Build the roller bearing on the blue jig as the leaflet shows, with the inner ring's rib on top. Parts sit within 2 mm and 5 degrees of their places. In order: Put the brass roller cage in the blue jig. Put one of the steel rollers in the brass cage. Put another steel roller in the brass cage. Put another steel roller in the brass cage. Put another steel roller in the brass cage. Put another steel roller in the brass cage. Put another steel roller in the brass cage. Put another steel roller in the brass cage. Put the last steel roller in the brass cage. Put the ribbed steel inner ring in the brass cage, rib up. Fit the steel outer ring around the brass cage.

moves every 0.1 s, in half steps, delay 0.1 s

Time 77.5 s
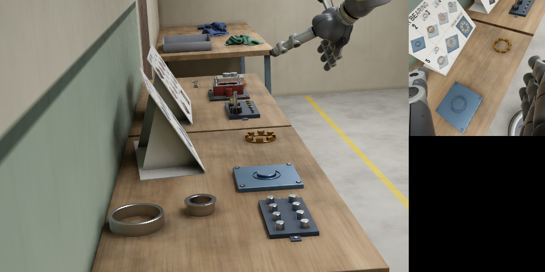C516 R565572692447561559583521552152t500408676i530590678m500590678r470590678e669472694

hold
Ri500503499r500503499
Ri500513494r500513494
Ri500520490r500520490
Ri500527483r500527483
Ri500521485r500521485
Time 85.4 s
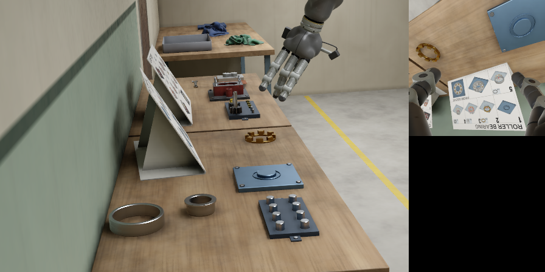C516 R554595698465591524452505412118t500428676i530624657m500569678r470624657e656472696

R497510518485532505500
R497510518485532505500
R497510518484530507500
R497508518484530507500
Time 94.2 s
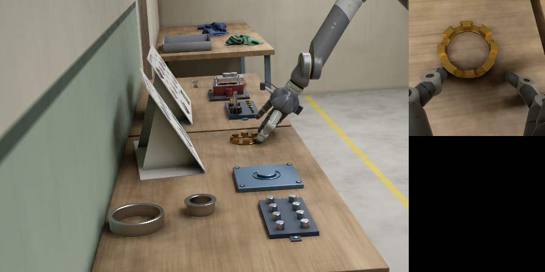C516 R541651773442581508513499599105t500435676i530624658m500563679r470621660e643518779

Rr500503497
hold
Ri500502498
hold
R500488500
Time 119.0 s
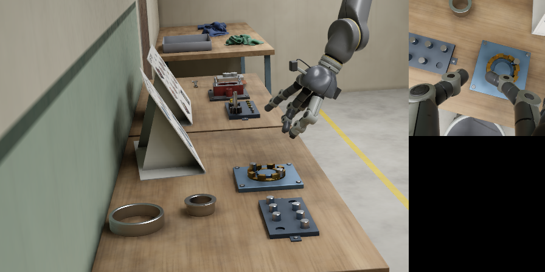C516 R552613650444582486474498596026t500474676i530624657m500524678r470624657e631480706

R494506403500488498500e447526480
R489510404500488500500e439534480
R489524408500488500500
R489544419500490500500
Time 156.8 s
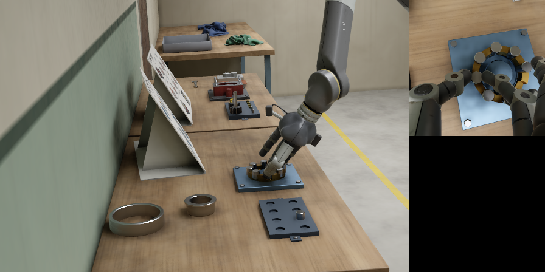C516 R537644659445582514520496598015t500479676i530594677m500518678r470603673e604500685

Rt500498500m500502500r500499501
Rt500497500m500503500
Rt500496500m500504500r500497502
Rt500496500i500515492m500504500r500511493
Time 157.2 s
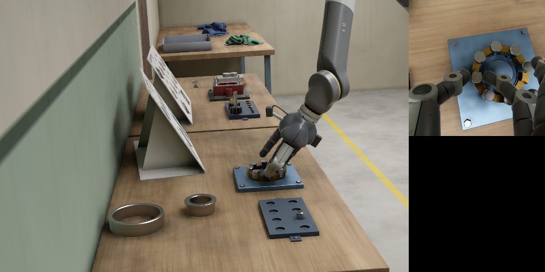C516 R537644659445582514520496598021t500477676i530594677m500521678r470603674e604500685

Rt500498500i500517491
R500494498t500499500i500517490r500517488
R504478491i500515489r500510492
R510460478500500502500i500513490r500506495e525478499
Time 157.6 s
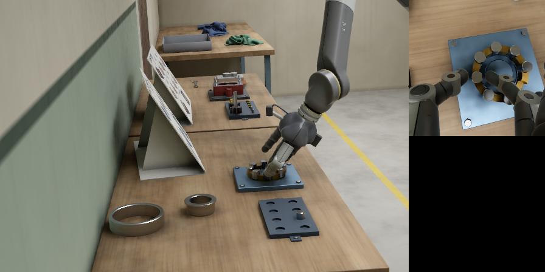C516 R538643658445582514520496598027t500474676i530612667m500524679r470615666e604500685

R521448455501498506500i500510492r500505496
R530450436502496509500i500506495r500506495
R536464417502496511500r500505496
R537480409502498511500r500505496
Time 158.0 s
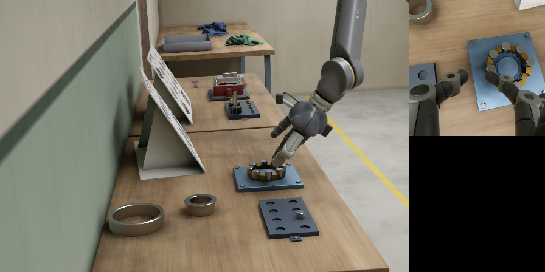C516 R543633647441579513518497598027t500474676i530624658m500524679r470618663e611494682

R536494407502496513500r500505496
R532500404502496513500r500505496
R523502400502496513500
R513504399502496513500r500502498e495536440
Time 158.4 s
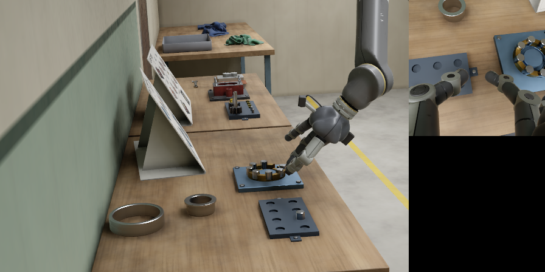C516 R550631626434574513516497599027t500474676i530624657m500524679r470623658e614496669

R503506399500496512500r500502498
R498512402500496512500
R497526408500496510500r500503497
R499540420500496510500
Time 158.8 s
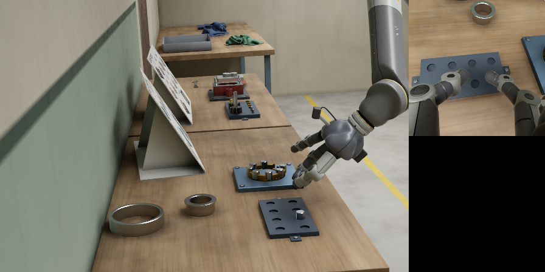C516 R551633604427568512513498599027t500474676i530624657m500524679r470622659e613505655

R499544449500496508500
R499534473
R500516492
R500504498
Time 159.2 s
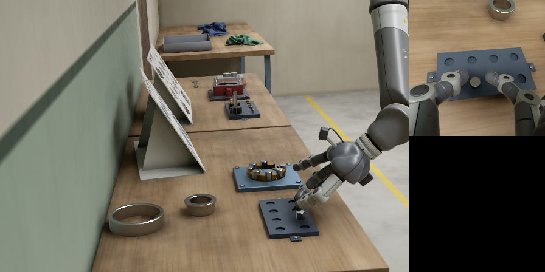C516 R550642594424564511512497599027t500474676i530624657m500524679r470622659e612516644

hold
hold
R500516502
R500530502
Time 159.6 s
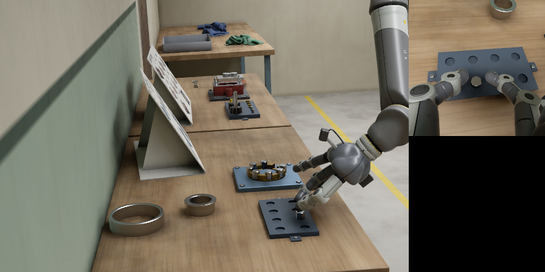C516 R550642594424564510512498599027t500474676i530624657m500524679r470622659e612517643

R500530500
R500520500t500504500m500495500r500502498e491516496
R502512502t500505500m500494500
R500506502t500505500m500494499r500503497
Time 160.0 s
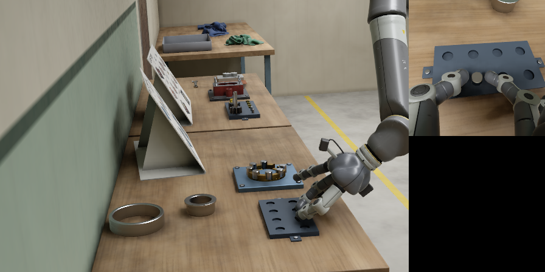C516 R550648594424564510512498599023t500476676i530624657m500522679r470622660e610521641

Rt500505500m500494499
Rt500501500m500498499
Rt500506498i500497503m500489496r500501499
Rt500512495i500493506m500479491r500498502
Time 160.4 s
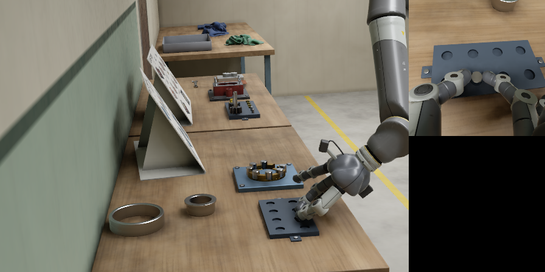C516 R550648594424564510512498599017t500479676i530624657m500519678r470621660e610522641

R500498502t500517493i500493506m500474488r500494505
R500482508t500516493i500492506r500492506
R503464519500502500500t500516493i500492506m500475489r500492506
R507456548500508500500i500492506r500494504
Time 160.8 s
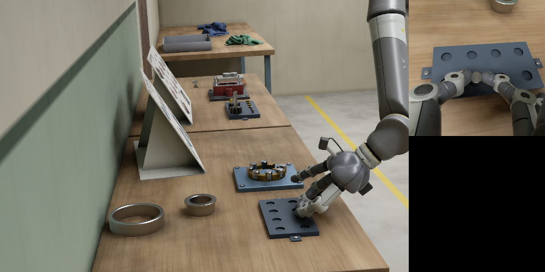C516 R550646595424564510512498599014t500480675i530616664m500517677r470614666e610520642

R510460577500512500500i500492505r500494504
R509472595500514500500i500492505r500495503
R509482603500516500500i500494504r500494503e505462538
R509486605500518500500i500493504r500495503e501468537
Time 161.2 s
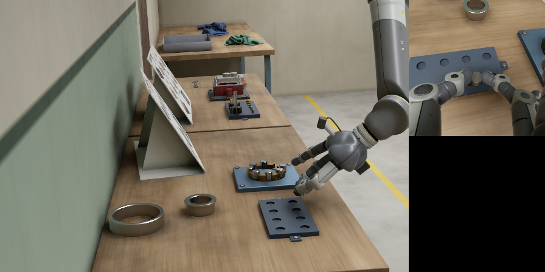C516 R552638612425564516520498598014t500480675i530606671m500517678r470607671e613510649

R507488605502518500500i500496502r500495503e504470535
R502490606502516500500r500495503e504474535
R497490605502516500500i500498501r500497501e501476537
R488490606502518500500e497478538
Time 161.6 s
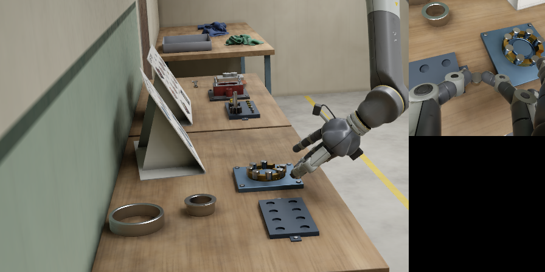C516 R553636636428564525532498595014t500480675i530601674m500517678r470600674e614503658

R484490605500518500500i500497501r500498500
R479490602500516500500r500496501
R475492601500516500500
R475506599502516498500i500497501r500497501
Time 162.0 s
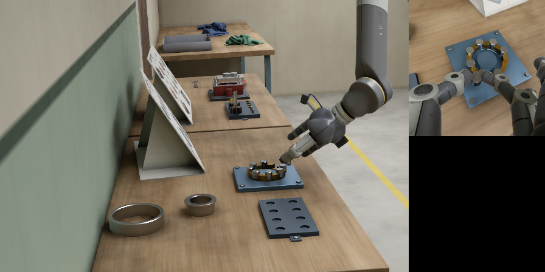C516 R550634659431564534543499590014t500480675i530597675m500517678r470596675e613498667

R477518591502516498500
R483522568500512500500
R490520543500506500500
R498514522
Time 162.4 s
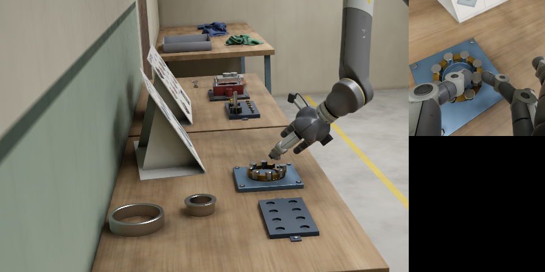C516 R545638676435564541552498585014t500480675i530595676m500517678r470595676e609499673

R499510506
R500510500
R500508500e489510502
R500504500
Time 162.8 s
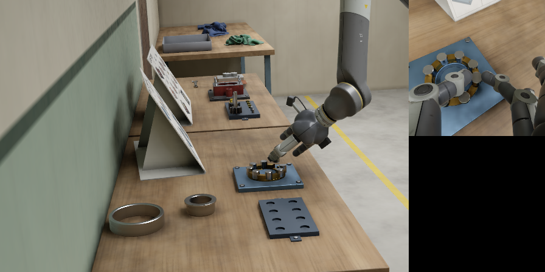C516 R545640678436564541552498585014t500480675i530595676m500517678r470595676e607501673

hold
hold
R500500500
R500504500
R500506500502500498500
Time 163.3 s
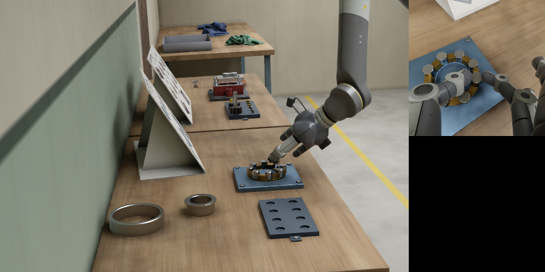C516 R545641678436564541552498585014t500480675i530595676m500517678r470595676e606501674

R500508500
R500510500
R500510500
R500510500
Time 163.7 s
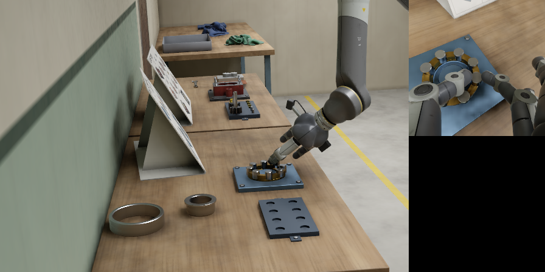C516 R545642678436564542552496585014t500480675i530595676m500517678r470595676e605503673

R500508500
R500506500t500512495m500481492
R500506500t500504499m500493498
Rt500499500m500501500
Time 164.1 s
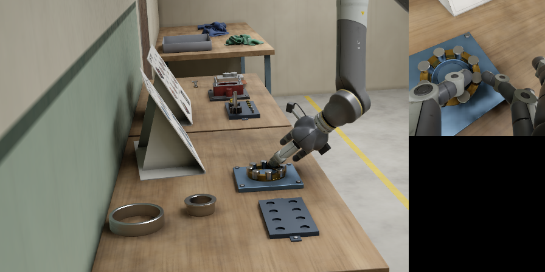C516 R545644678436564542552496585014t500480675i530595676m500517678r470595676e603505672

R500502500t500498500m500502500
Rt500497500m500502500
Rt500496500m500503500
Ri500502499m500503500r500502499
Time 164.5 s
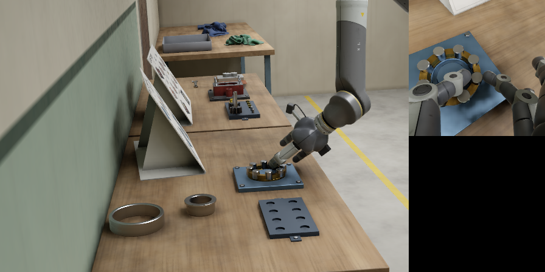C516 R545645678436564542552496585019t500478675i530595676m500520678r470595676e603505672

Rt500499500i500505497r500506498
R500496498t500499500i500516492m500502500r500515492
R495480495500498500500t500499500i500517490r500517490
R485466483500492500500t500494500i500516490m500506500r500516490
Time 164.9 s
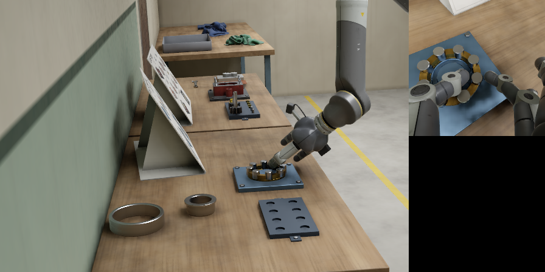C516 R545645678436564542552496585025t500475676i530602673m500523678r470602673e603505672

R466460463498482500500t500486500i500514489m500514500r500513491
R449466446498472498500t500479500i500511492m500521500r500510492
R440474438498468498500t500474500i500507494m500525500r500507494
R437484433498466500500t500478500m500521500r500505496
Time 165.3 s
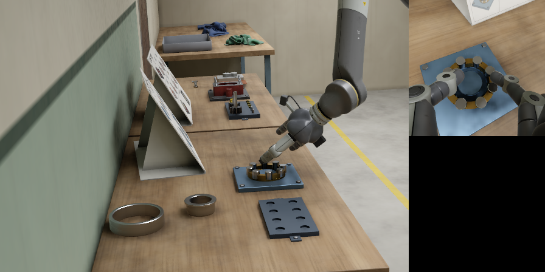C516 R538637670432565533541497591049t500463676i530621660m500536678r470620661e607500675

R438488431498466500500
R437490433496466499500
R437490435496466499500e483510525
R437492435496466497500
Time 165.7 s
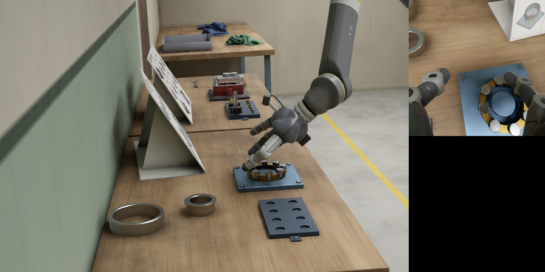C516 R524634655426566515517497598090t500443676i530624657m500556679r470625657e606500677

R435492433496464497500
R435490433498464500500
R437490433498466500500
R437494433496466497500
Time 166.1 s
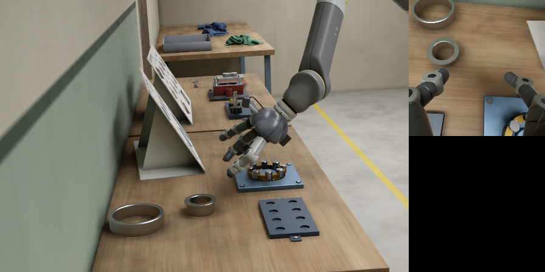C516 R510632640426567495491498600092t500442676i530624657m500557678r470625657e601504681

R437506433496466497500
R440516438498468500500
R452524452498474500500
R467524467498482500500
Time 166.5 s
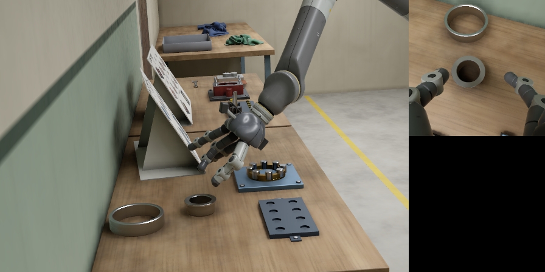C516 R496633625430568477468499595092t500442676i530624657m500557678r470625657e595512681

R485522485498490500500
R495518495
R500512500
hold
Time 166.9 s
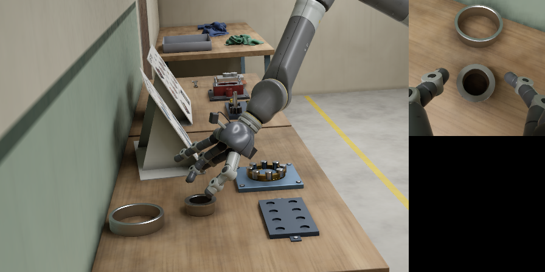C516 R492638620433568471459499591092t500442676i530624657m500557678r470625657e590518683

hold
R500512500
R498526500
R498532500
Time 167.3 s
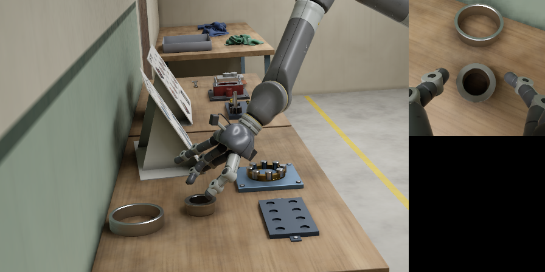C516 R492639620433568470459500591092t500442676i530624657m500557678r470625657e589519683

R500530502
R502524500
R500520500t500504500m500497500
R500512500t500512500m500489500
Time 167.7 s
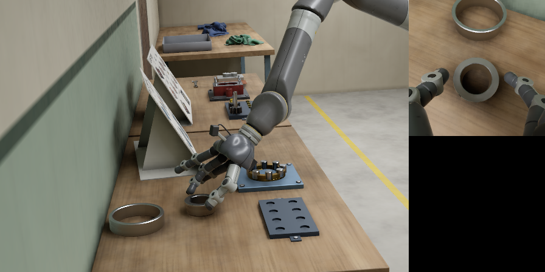C516 R492646620433568470459500591092t500442676i530624657m500557678r470625657e586524684

R502506500t500512500m500489500
R500502500t500511500m500488500
Rt500504500m500493499r500499501
Rt500515498i500495504m500476496r500495505
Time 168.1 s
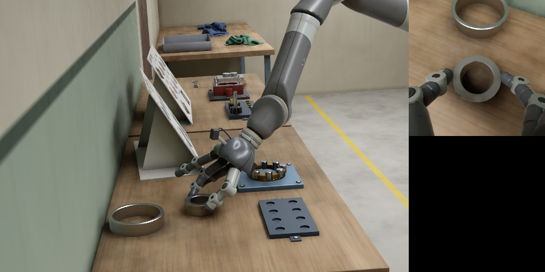C516 R492648620433568470459500591076t500450676i530624657m500549679r470625657e586526684

Rt500526494i500493506m500460489r500493506
R500498500t500530493i500492506m500456487r500492506
R504482503t500532493i500492506m500454486r500491507
R508466510i500492506r500494504
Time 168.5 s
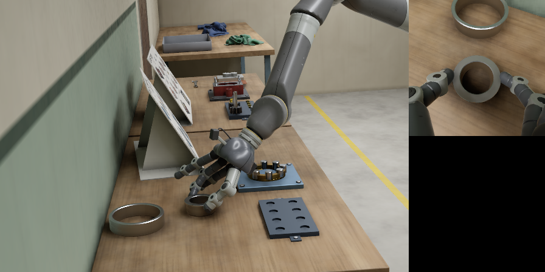C516 R491648620433568470459500591073t500451676i530618662m500547678r470616665e586526685

R525456529i500492505r500497502
R545456551i500492505
R559460568500498500500i500492505r500502499
R566466573i500492505
